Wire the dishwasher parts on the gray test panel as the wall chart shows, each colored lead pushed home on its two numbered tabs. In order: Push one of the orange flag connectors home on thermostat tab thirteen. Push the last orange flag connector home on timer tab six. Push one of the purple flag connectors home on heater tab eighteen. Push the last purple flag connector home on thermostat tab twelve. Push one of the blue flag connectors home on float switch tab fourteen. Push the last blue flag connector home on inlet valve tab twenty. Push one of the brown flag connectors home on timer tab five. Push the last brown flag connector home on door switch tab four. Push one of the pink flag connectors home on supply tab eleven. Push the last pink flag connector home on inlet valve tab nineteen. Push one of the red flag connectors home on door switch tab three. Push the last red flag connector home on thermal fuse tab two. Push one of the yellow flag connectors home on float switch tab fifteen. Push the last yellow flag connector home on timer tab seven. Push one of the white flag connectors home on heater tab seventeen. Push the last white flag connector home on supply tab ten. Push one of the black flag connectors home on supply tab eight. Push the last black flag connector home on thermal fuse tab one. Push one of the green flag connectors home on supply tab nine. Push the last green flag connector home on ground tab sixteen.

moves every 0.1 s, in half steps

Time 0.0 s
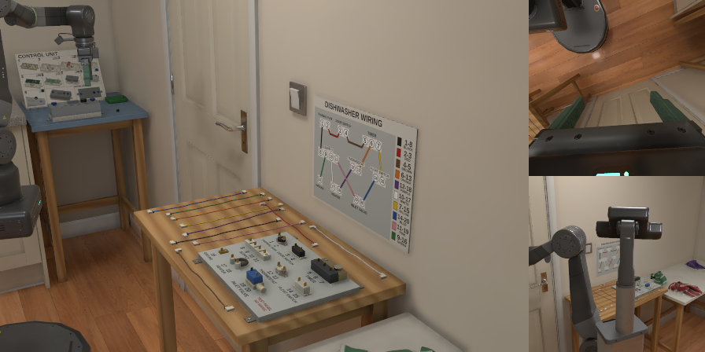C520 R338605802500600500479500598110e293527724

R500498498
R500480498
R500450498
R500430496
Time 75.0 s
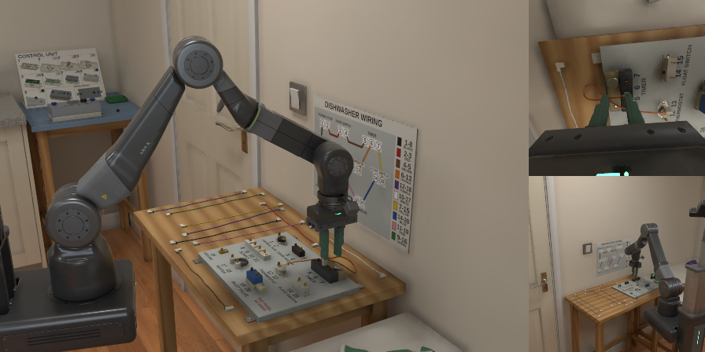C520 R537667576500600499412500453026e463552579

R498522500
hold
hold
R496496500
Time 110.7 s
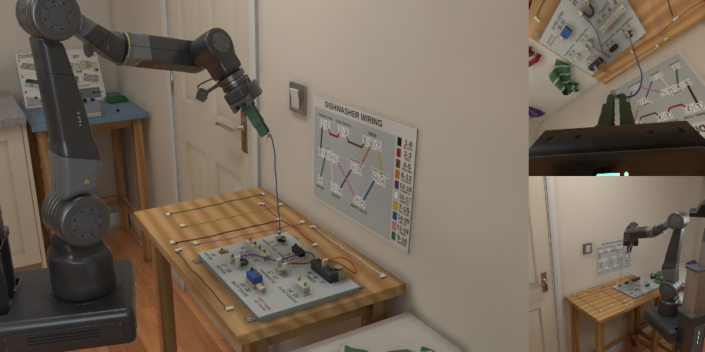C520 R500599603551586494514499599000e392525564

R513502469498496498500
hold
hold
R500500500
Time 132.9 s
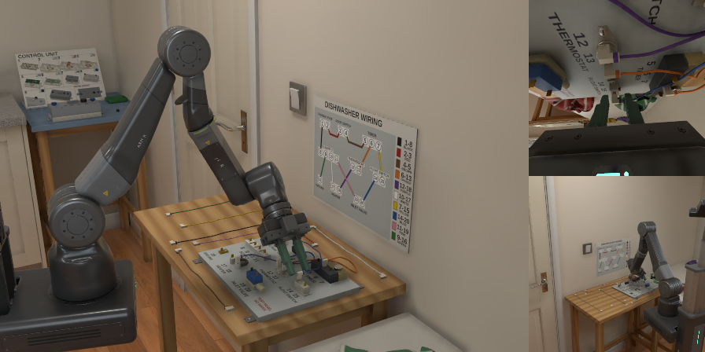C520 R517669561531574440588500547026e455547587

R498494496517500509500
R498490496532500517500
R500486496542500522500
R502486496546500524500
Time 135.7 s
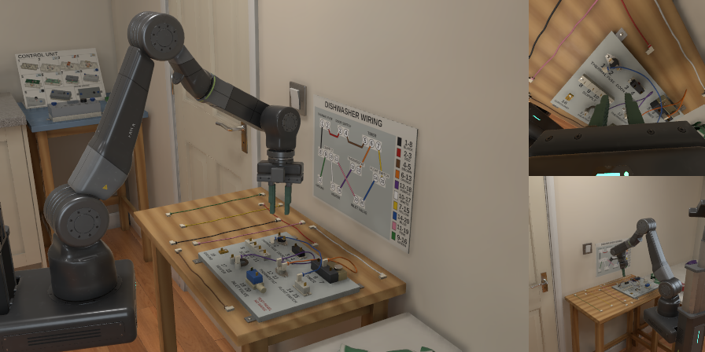C520 R507653610497599485598500481026e439540594

R479496562496526502500
R487506535498516502500
R495506512
R496502502
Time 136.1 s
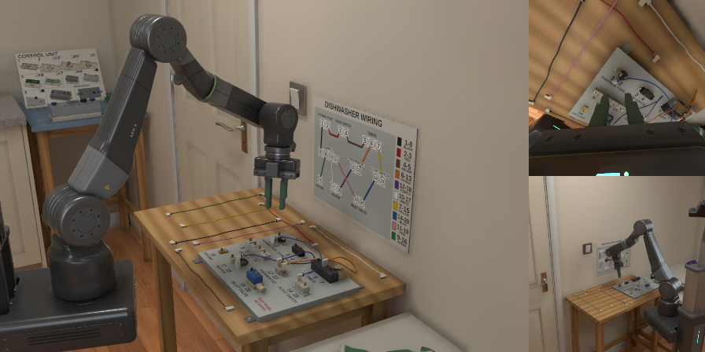C520 R504654620494598483595500468026e439541599

R498498498
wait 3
R498498496
hold
hold
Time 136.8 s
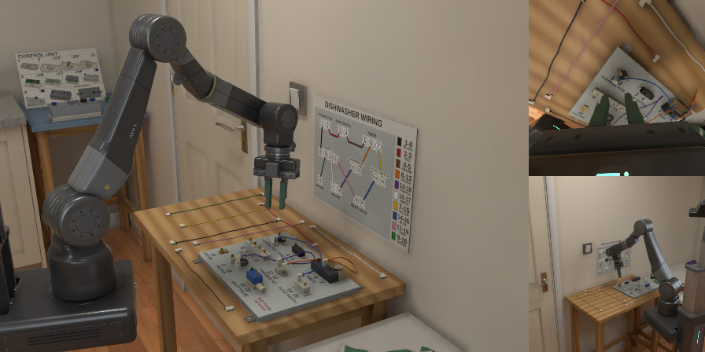C520 R504654620494598483595500468026e439541599

hold
R496508496502492496500
R493518495505482493500
R492526495509472491500
R492532495509468489500
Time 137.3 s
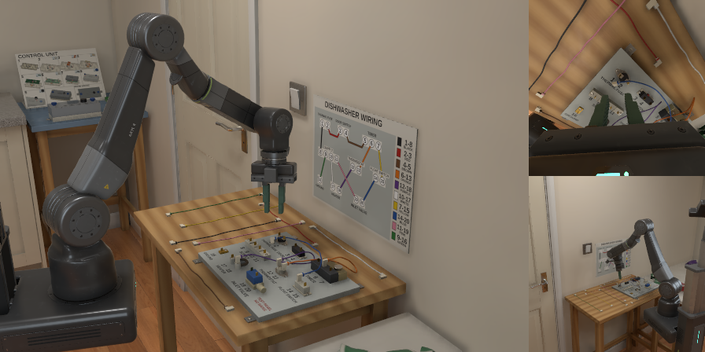C520 R503658619500599487598497480026e438540598

R493542495507472491500
R495548494505480493500
R498542496504490498500
R498530496
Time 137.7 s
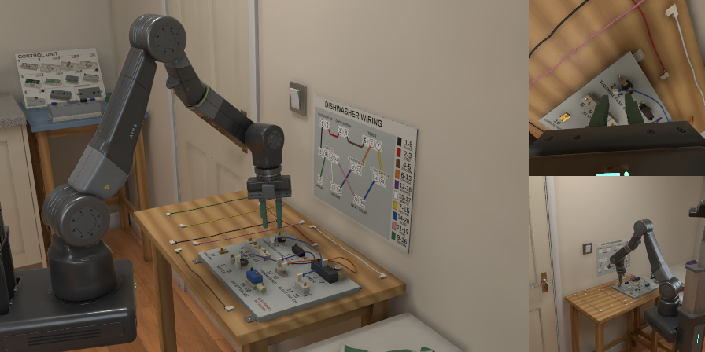C520 R503667618506599491600493495026e440542600

R500516498
hold
R498498498
hold
hold
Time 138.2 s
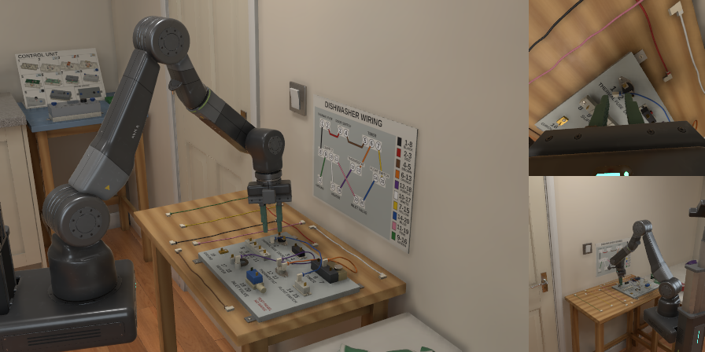C520 R503669618506599491600493495026e441543600

hold
R500508496
R499516492500498498500
R499518494
R500516496
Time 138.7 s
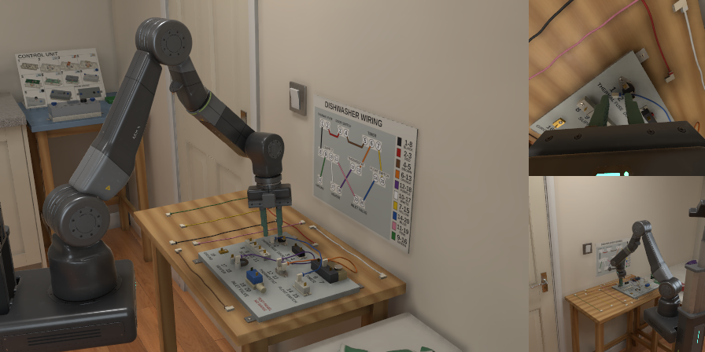C520 R503672617507599491600493496026e442544601

R500512498
R498506498
hold
hold
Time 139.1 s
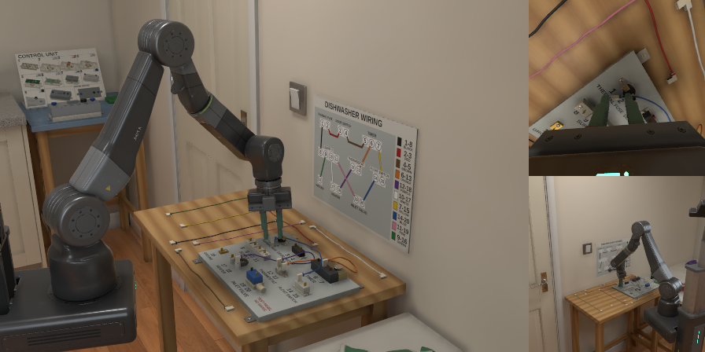C520 R503674617507599491600492496026e443545602

R498500498500500500474
hold
hold
hold
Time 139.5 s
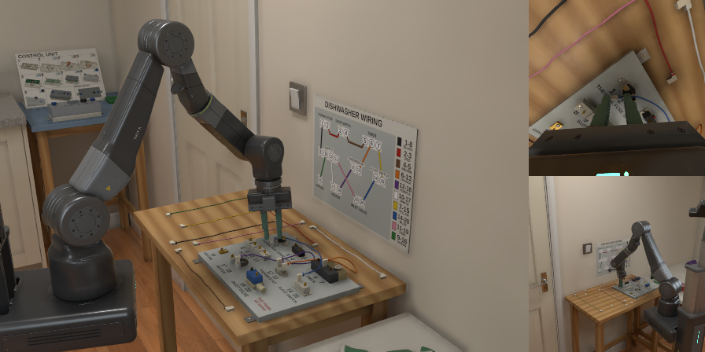C520 R503674617507599491600492496017e443545602

hold
hold
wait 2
R504478498
R510454495502496500500
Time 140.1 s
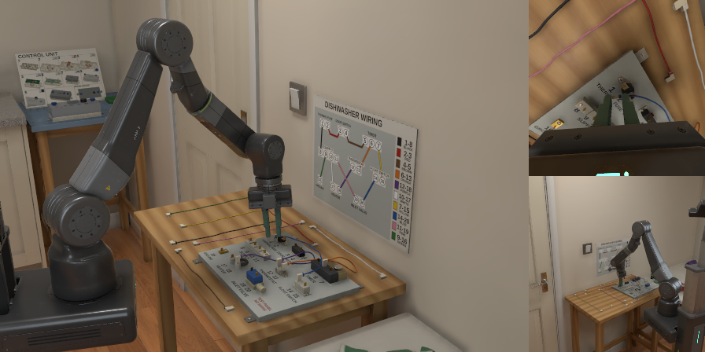C520 R504671617507599491600492496017e443544601

R519436488504484500500
R528430481504468502500
R538432477506456501500
R542436476506450503500
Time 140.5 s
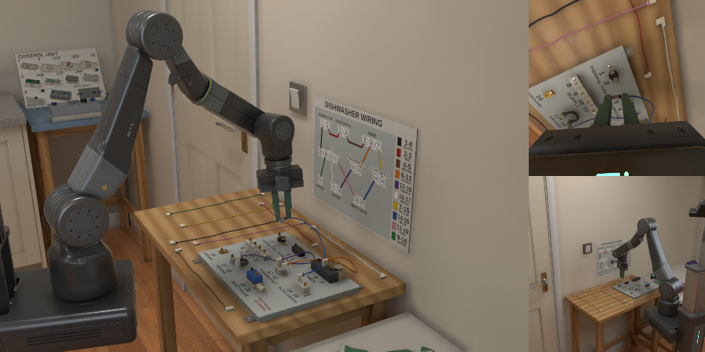C520 R511657613508600498597493522017e439539594

R540436474506446503500
R538436473506444503500
R531434469506442503500
R525432468505440506500
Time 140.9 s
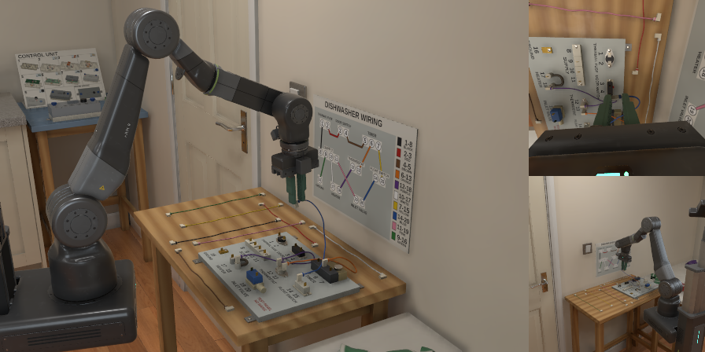C520 R519642607504600505580494560017e438537587

R519428462503438506500
R510428459503436506500
R502426454503434506500
R494426450503432506500
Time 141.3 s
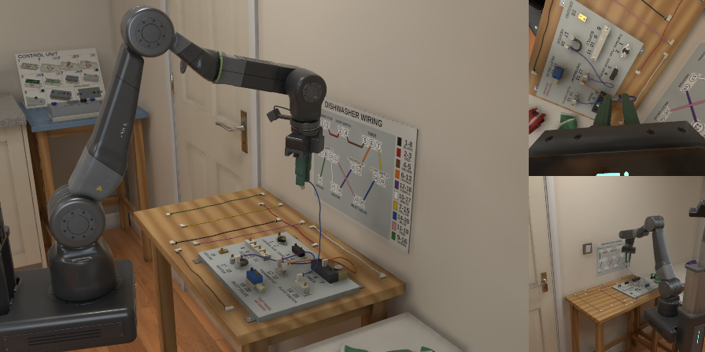C520 R521627598497600507542495590017e437536581

R487428449501430506500
R481434449499430508500
R476450454497430508500
R472468456497430508500
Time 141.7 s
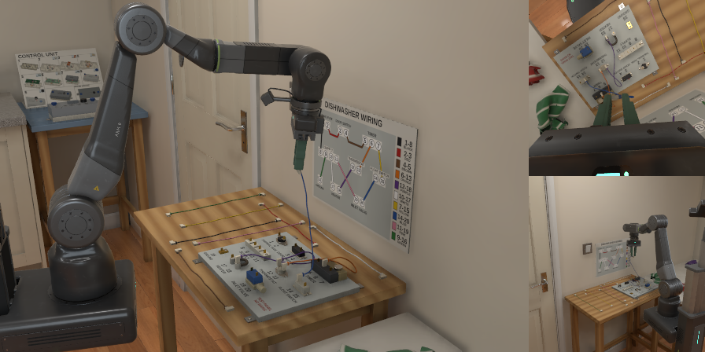C520 R517614588489599503491496600017e434534577

R466488461497430510500
R461506463495432510500
R453526470493432511500
R450540474491430511500
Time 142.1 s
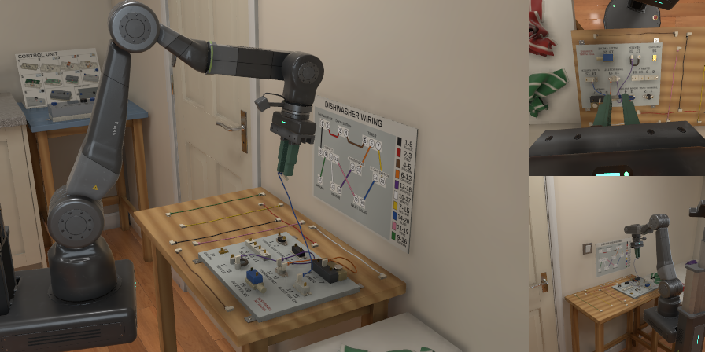C520 R508617580482598491443497582017e431532576

R448552475489430509500
R446558475487432507500
R448560477487432507500
R452560476484432505500
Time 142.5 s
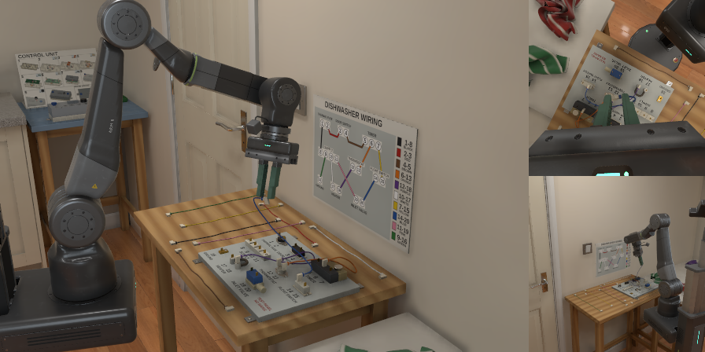C520 R497630575485595472410498543017e426531577

R458560474482432504500
R463560471480432502500
R473560468478434500500
R485560465474436498500
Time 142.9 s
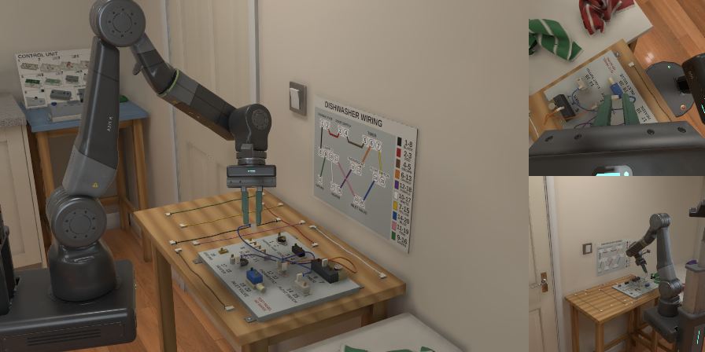C520 R491642569500590456400500499017e423530579

R497558462473438494500
R505554463475444492500
R506550473481458492500
R504548482487472493500
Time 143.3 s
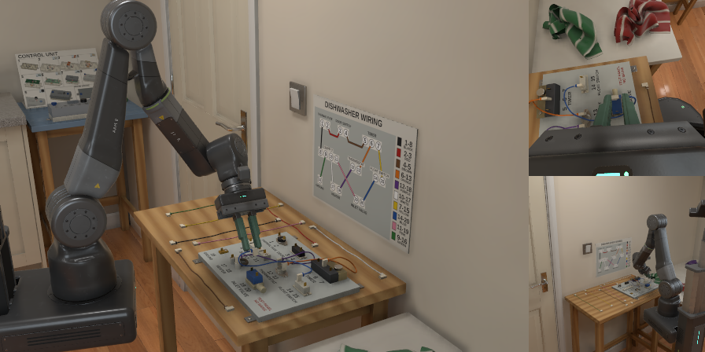C520 R491654562524580445409500459017e428532582

R503544490493486495500
R500538496
R498522500
R498506500502500500500
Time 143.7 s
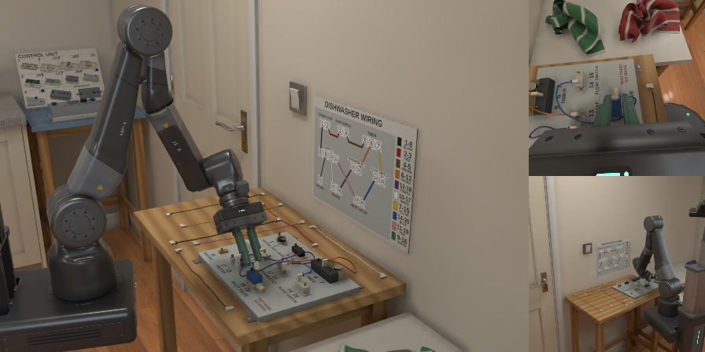C520 R492662561529578445411500454017e435535584

hold
R500498498
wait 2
R500498500
hold
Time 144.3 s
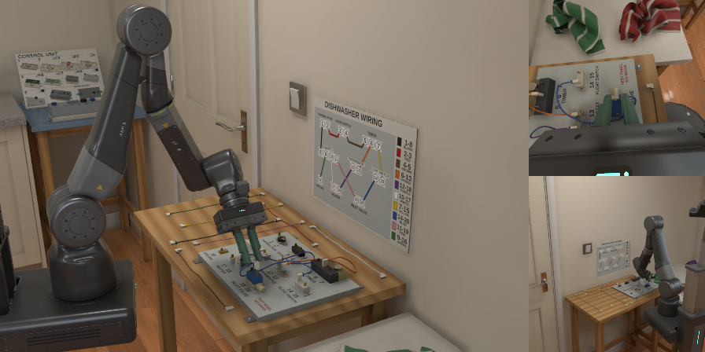C520 R492662561529578445411501454017e435535583

hold
hold
R500504500498498500500
R500510502
R500514502
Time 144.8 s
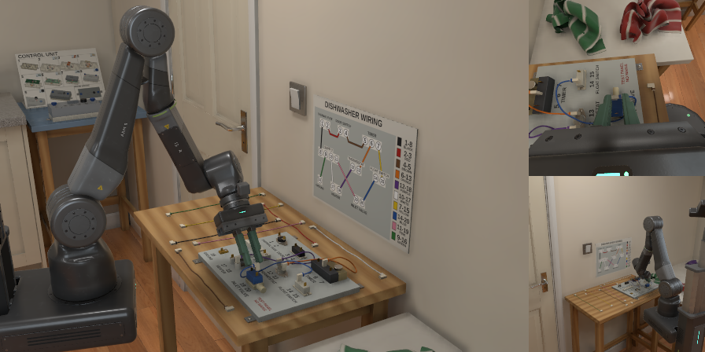C520 R492663561530578445412500453017e437536584

R498512500
R498512498
R498512498500500502500
R498514498
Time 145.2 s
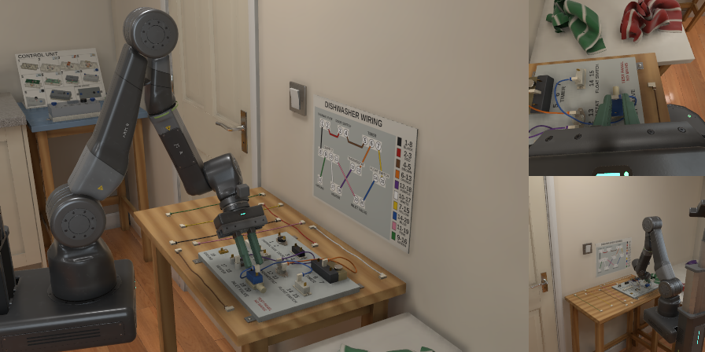C520 R492664562530577444412500453017e439537585

hold
hold
hold
R499504494
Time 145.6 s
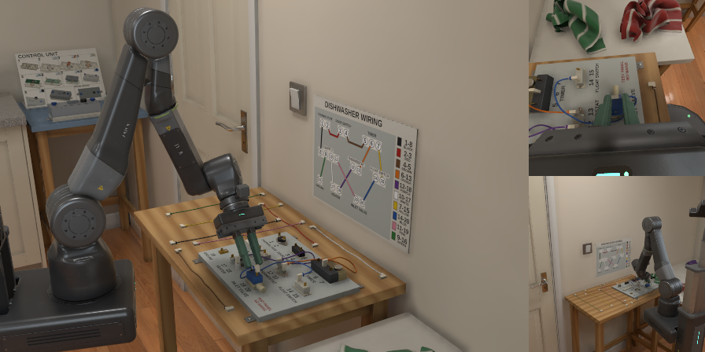C520 R492665562530577444412500453017e439537585

R500498496
R500496496
hold
R498498500
R498500500
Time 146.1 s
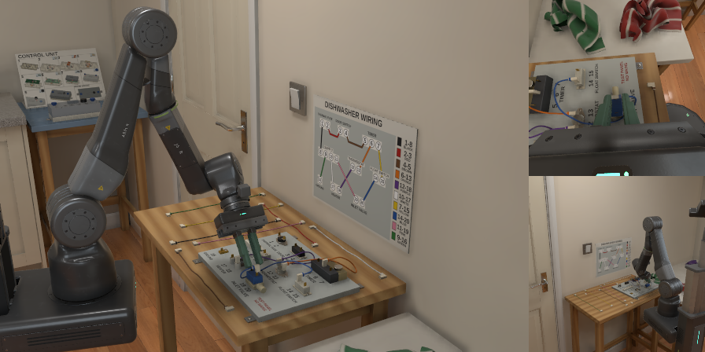C520 R492664561529578445412499453017e438537585

R498504500
R498506500
R498508500
R500510500
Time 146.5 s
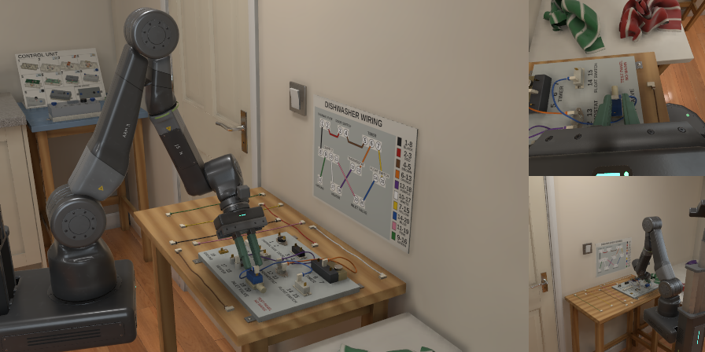C520 R492665561529578444412499453017e439537585

R500508500
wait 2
R500504500
R500500500502500500510
R500500500502500500509
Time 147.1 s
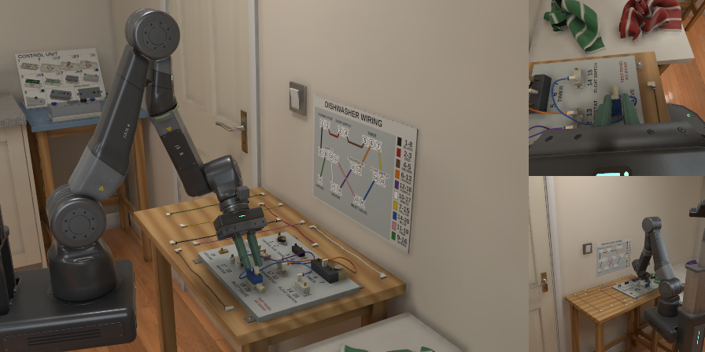C520 R492666561529577444412500453017e439537585

hold
hold
R500498500504500502500
R500496500515500509500
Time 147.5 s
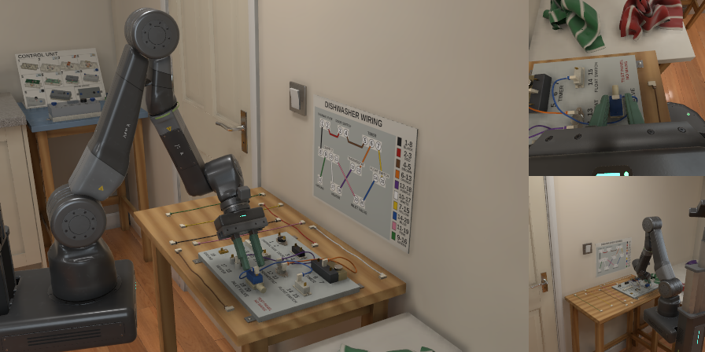C520 R492666561529578445412500453026e439537585

R500492498529500515500
R500488496538500519500
R497486494542500522500
R491494493546500526500
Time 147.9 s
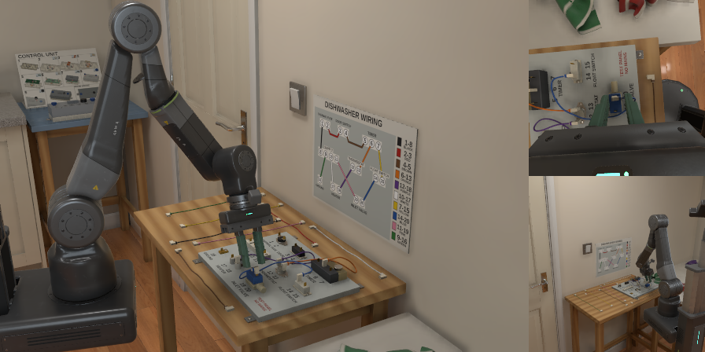C520 R492664561517593468412500453026e432533577

R487500491548500526500
R487502493542500520500
R490502497531500515500
R492506499517500511500
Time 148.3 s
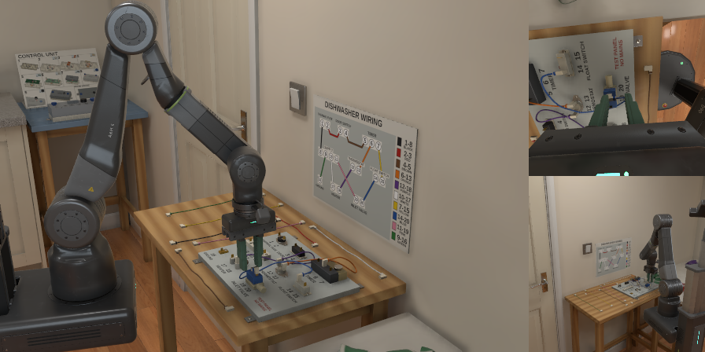C520 R490664559501600499412501453026e432532570

R496510500
R498512500
R496514500
R496516500
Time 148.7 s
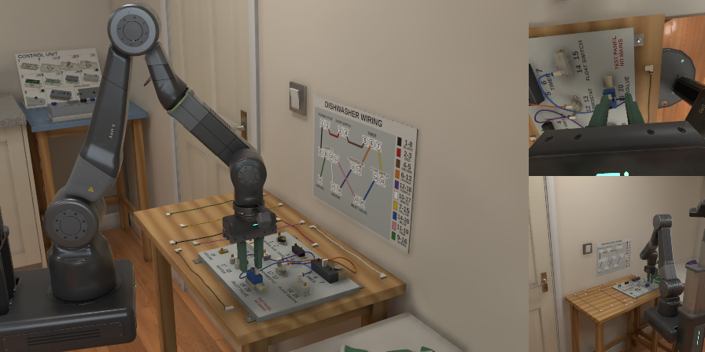C520 R490665559501600500412501453026e434533569

R496518500
hold
hold
hold
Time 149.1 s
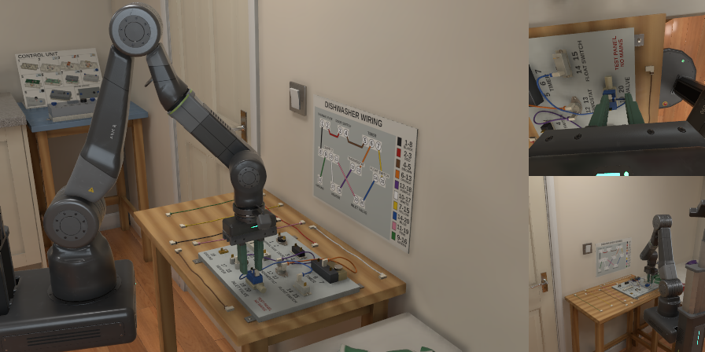C520 R490666559501600500412501453026e435533569

R494488503500502502500
R494468501498508502500
R494466497496524498500
R492480495492540499500
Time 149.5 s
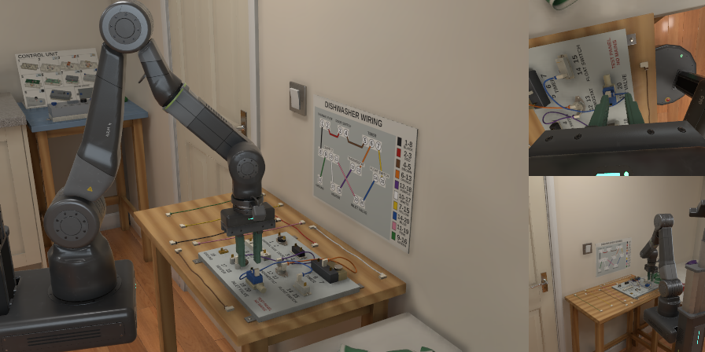C520 R489661558501600498406500465026e430532569

R491494493490552499500
R491502493490560499500
R491504491490562499500
R489504491488564501500
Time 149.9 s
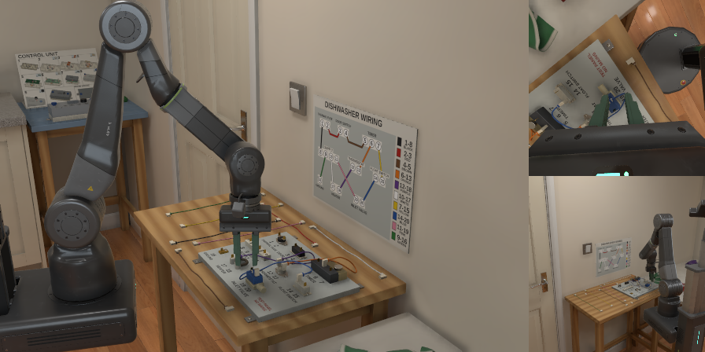C520 R488661557500600491400500503026e429531570

R489504491488566501500
R491504491488568503500
R489504491488568505500
R489504491491568507500
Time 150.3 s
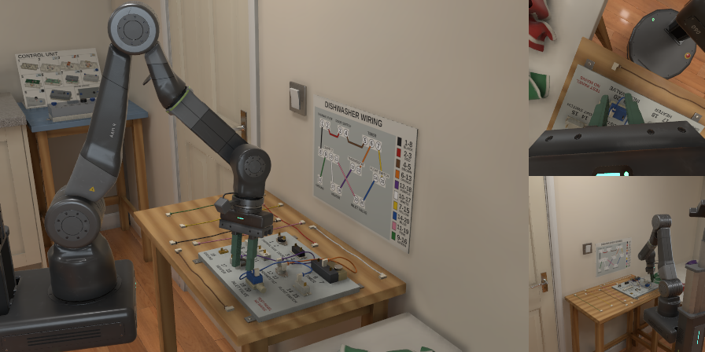C520 R485662555489598484418500557026e433533571

R491502491491568507500
R491502491491568509500
R489504491493568511500
R489502489495568510500
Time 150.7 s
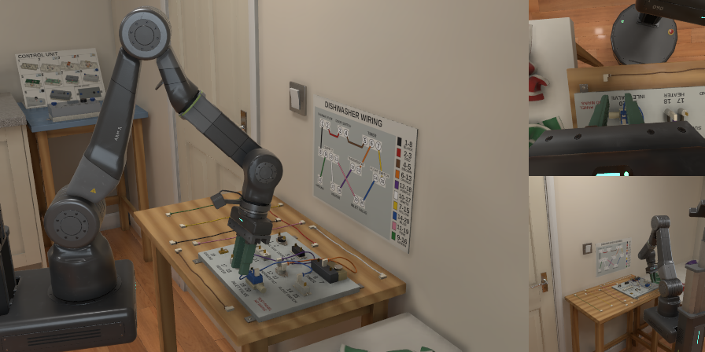C520 R484663553477596487451500587026e439535570

R489502491497568510500
R489502491497568510500
R489502491499568512500
R489500491501568512500
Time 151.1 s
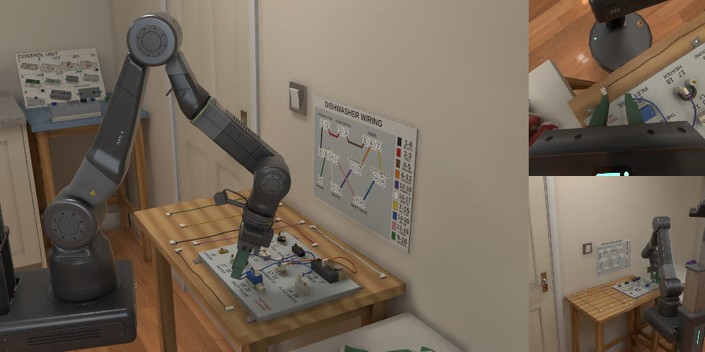C520 R482663550464593503507500600026e444538566

R489500491503568512500
R489500491503568512500
R491500491505568512500
R489502491507568509500
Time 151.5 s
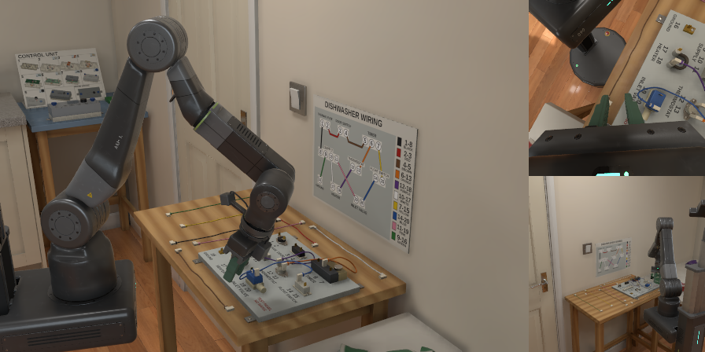C520 R480663549462590522550500586026e447539559

R489502489507568507500
R489502491509566507500
R489502491511566507500
R489504491511568507500
